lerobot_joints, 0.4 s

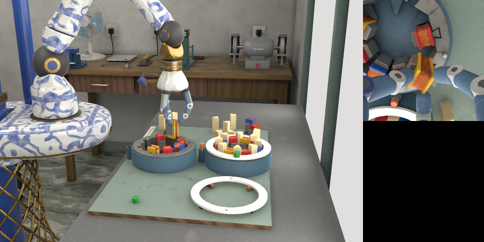R joints -19 24 -41 118 22 46 -92, 437 -107 128, 1 0 -100, 56 83 1, 25, tips 0 -20 146, 19 10 146, -17 10 146. Torso joints 524. Base. Camera 421 -1359 528, 3 95 -31, 100 -4 -1
{"j1.pos": -18.6, "j2.pos": 23.7, "j3.pos": -41.1, "j4.pos": 118.1, "j5.pos": 22.3, "j6.pos": 45.6, "j7.pos": -91.7, "grip.pos": 18, "thumb_x.pos": 0.0, "thumb_y.pos": -20.4, "thumb_z.pos": 146.1, "index_x.pos": 19.0, "index_y.pos": 10.4, "index_z.pos": 146.4, "middle_x.pos": -17.1, "middle_y.pos": 10.1, "middle_z.pos": 145.9, "t1.pos": 524.1, "forward.pos": 0.0, "left.pos": 0.0, "turn_left.pos": 0.0}

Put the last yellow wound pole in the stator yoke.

{"j1.pos": -18.3, "j2.pos": 24.3, "j3.pos": -40.9, "j4.pos": 117.9, "j5.pos": 22.9, "j6.pos": 45.3, "j7.pos": -91.3, "grip.pos": 7, "thumb_x.pos": 0.0, "thumb_y.pos": -9.1, "thumb_z.pos": 141.1, "index_x.pos": 2.4, "index_y.pos": 1.1, "index_z.pos": 138.4, "middle_x.pos": -2.6, "middle_y.pos": 2.2, "middle_z.pos": 138.8, "t1.pos": 524.1, "forward.pos": 0.1, "left.pos": 0.0, "turn_left.pos": 0.0}
